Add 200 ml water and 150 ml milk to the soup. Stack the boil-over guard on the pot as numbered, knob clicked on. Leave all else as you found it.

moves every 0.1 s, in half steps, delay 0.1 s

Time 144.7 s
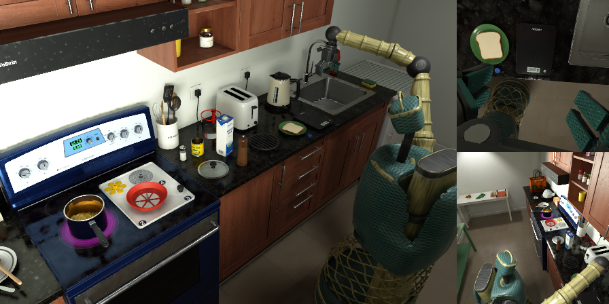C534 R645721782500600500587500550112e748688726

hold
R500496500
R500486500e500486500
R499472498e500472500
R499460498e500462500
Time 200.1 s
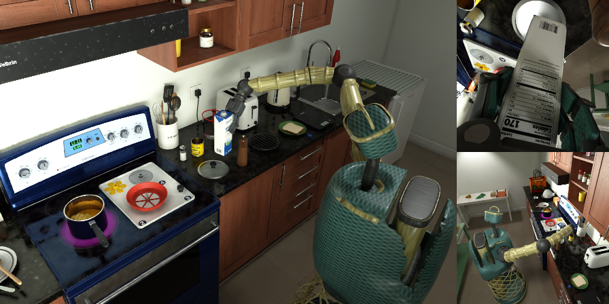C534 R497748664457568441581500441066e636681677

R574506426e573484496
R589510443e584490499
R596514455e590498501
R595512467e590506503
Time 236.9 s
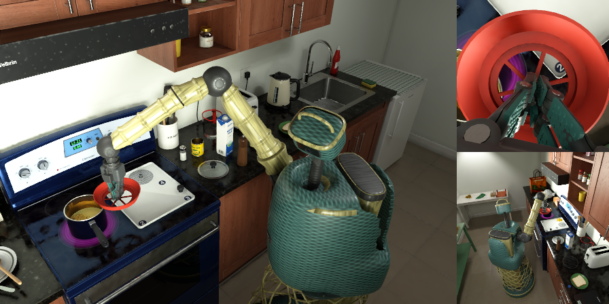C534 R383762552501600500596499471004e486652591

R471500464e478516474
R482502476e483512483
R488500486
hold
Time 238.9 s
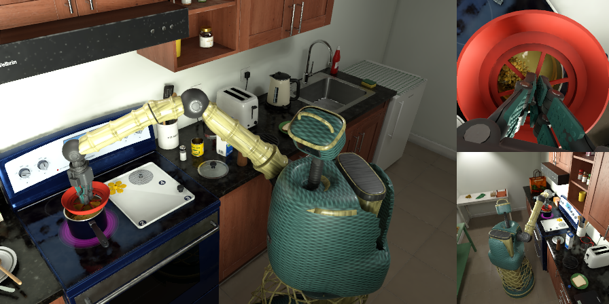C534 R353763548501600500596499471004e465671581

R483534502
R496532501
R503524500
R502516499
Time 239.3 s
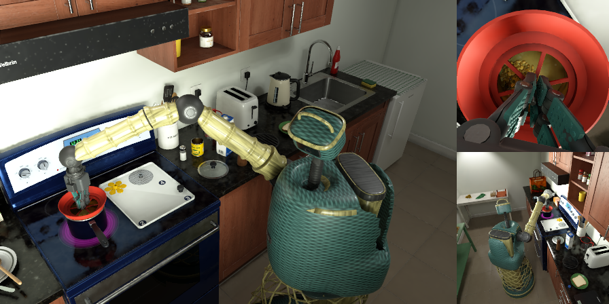C534 R349771548500600500596500471004e460677580

R500508497
R502504499
hold
hold
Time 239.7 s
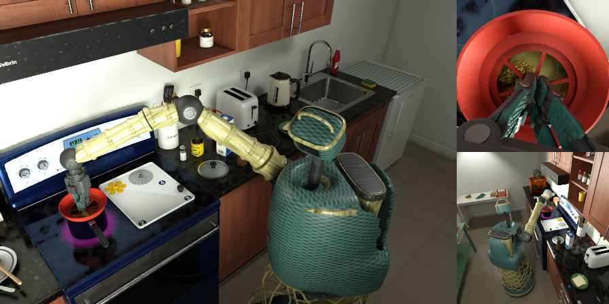C534 R349772548500600500596500471004e459677579

hold
R502502499500498500540
hold
hold
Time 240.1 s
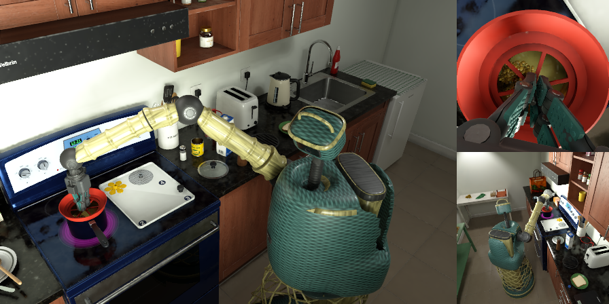C534 R349772548500600500596500471006e459677580

hold
hold
R500498500
R500494500
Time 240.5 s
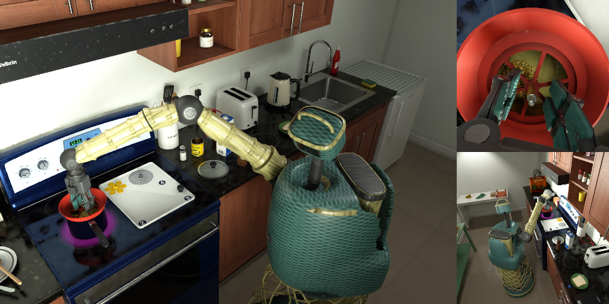C534 R349773548500600500596500472046e459677580

R500490500
R500482500
R502472499
R502460499e508490503
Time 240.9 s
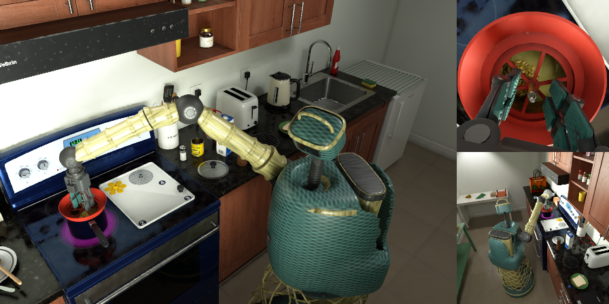C534 R349770548500600500596500472046e460677580

R500448500e510488505
R506442513e515480511
R516440534e527470525
R528448563e535464544
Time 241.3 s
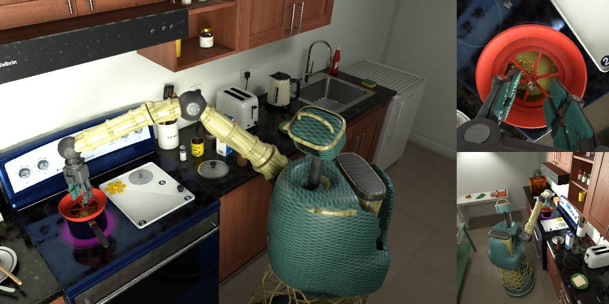C534 R350759550500600500596500472046e462673581

R538468586e542460561
R545486601e544462573
R549500608e546466577
R552512611e546474577
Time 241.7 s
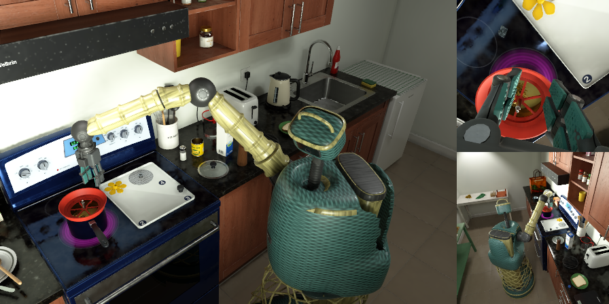C534 R359753570500600500596500471046e471665593

R551522614e543480577
R551532614e543486577
R551538614e540490577
R552544611e537498574
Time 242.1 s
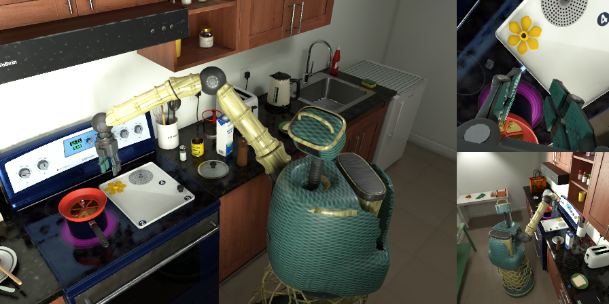C534 R371759594500600499596500472046e481660610

R550550610e535502571
R548554604e531506566
R544556594e526510560
R538556581e519514552
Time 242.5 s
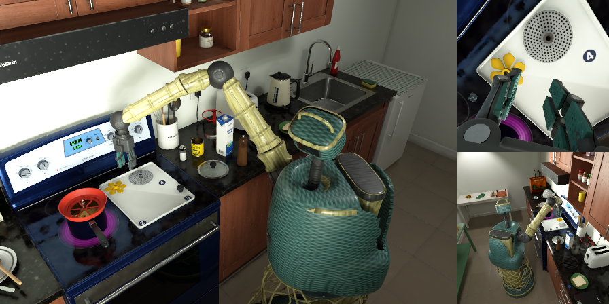C534 R382770618500600499596500472046e489661627

R534554566e513514542
R525546553e508512530
R519540537e503512521
R514530525e500510516
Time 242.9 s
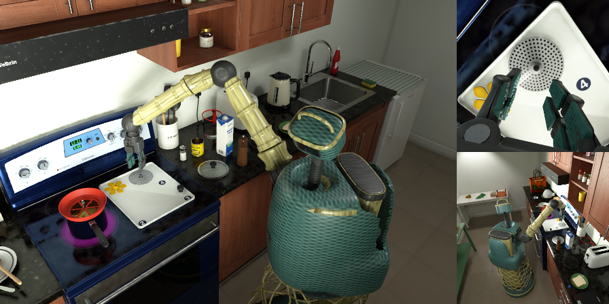C534 R388782632500600499596500472046e492664637

R507520515e499506508
R504510507e498504504
R503504500e498500501
Re499498498
